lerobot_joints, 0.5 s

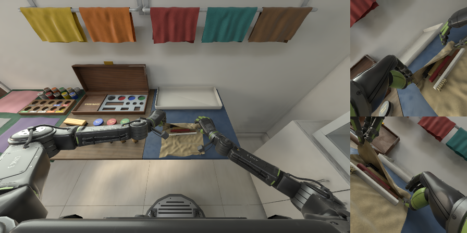R joints 20 42 -52 103 -30 -27 77, 531 -138 829, 58 21 -78, 74 27 62, 26, tips 15 26 124, 21 67 125, 4 68 125, -13 67 122, -27 70 109. L joints 65 41 -94 111 5 -51 79, 518 66 876, 35 -14 -93, -86 36 -37, 0, tips 15 -38 125, 21 -49 125, 4 -46 125, -13 -47 122, -28 -48 109. Torso joints 438. Base. Head 0 49. Camera 101 0 1405, 66 0 -75, 0 -100 0
{"right_j1.pos": 20.1, "right_j2.pos": 42.3, "right_j3.pos": -52.1, "right_j4.pos": 102.7, "right_j5.pos": -30.4, "right_j6.pos": -26.6, "right_j7.pos": 77.0, "right_grip.pos": 27, "right_thumb_x.pos": 14.8, "right_thumb_y.pos": 26.1, "right_thumb_z.pos": 123.8, "right_index_x.pos": 20.7, "right_index_y.pos": 66.9, "right_index_z.pos": 125.1, "right_middle_x.pos": 4.3, "right_middle_y.pos": 67.6, "right_middle_z.pos": 125.1, "right_ring_x.pos": -12.8, "right_ring_y.pos": 67.4, "right_ring_z.pos": 121.8, "right_little_x.pos": -27.2, "right_little_y.pos": 69.9, "right_little_z.pos": 108.9, "left_j1.pos": 64.6, "left_j2.pos": 41.1, "left_j3.pos": -94.0, "left_j4.pos": 111.3, "left_j5.pos": 4.9, "left_j6.pos": -51.1, "left_j7.pos": 79.2, "left_grip.pos": 0, "left_thumb_x.pos": 15.3, "left_thumb_y.pos": -38.5, "left_thumb_z.pos": 124.6, "left_index_x.pos": 21.2, "left_index_y.pos": -49.2, "left_index_z.pos": 125.3, "left_middle_x.pos": 3.6, "left_middle_y.pos": -45.6, "left_middle_z.pos": 124.9, "left_ring_x.pos": -12.9, "left_ring_y.pos": -46.9, "left_ring_z.pos": 121.7, "left_little_x.pos": -28.0, "left_little_y.pos": -48.5, "left_little_z.pos": 109.3, "t1.pos": 438.2, "forward.pos": 0.0, "left.pos": 0.0, "turn_left.pos": 0.0, "pan.pos": 0.1, "tilt.pos": 48.7}

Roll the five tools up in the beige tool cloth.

{"right_j1.pos": 30.5, "right_j2.pos": 42.2, "right_j3.pos": -60.4, "right_j4.pos": 105.4, "right_j5.pos": -9.6, "right_j6.pos": -44.2, "right_j7.pos": 67.5, "right_grip.pos": 27, "right_thumb_x.pos": 14.2, "right_thumb_y.pos": 26.4, "right_thumb_z.pos": 123.8, "right_index_x.pos": 20.6, "right_index_y.pos": 66.9, "right_index_z.pos": 125.1, "right_middle_x.pos": 4.3, "right_middle_y.pos": 67.7, "right_middle_z.pos": 125.1, "right_ring_x.pos": -12.8, "right_ring_y.pos": 67.5, "right_ring_z.pos": 121.8, "right_little_x.pos": -27.6, "right_little_y.pos": 69.2, "right_little_z.pos": 108.7, "left_j1.pos": 64.6, "left_j2.pos": 41.1, "left_j3.pos": -94.0, "left_j4.pos": 111.3, "left_j5.pos": 4.9, "left_j6.pos": -51.1, "left_j7.pos": 79.2, "left_grip.pos": 0, "left_thumb_x.pos": 17.2, "left_thumb_y.pos": -59.6, "left_thumb_z.pos": 116.3, "left_index_x.pos": 19.6, "left_index_y.pos": -36.7, "left_index_z.pos": 120.1, "left_middle_x.pos": 4.3, "left_middle_y.pos": -41.5, "left_middle_z.pos": 122.9, "left_ring_x.pos": -12.9, "left_ring_y.pos": -47.6, "left_ring_z.pos": 121.6, "left_little_x.pos": -27.9, "left_little_y.pos": -49.2, "left_little_z.pos": 109.2, "t1.pos": 438.2, "forward.pos": 0.0, "left.pos": 0.0, "turn_left.pos": 0.0, "pan.pos": 0.1, "tilt.pos": 48.7}
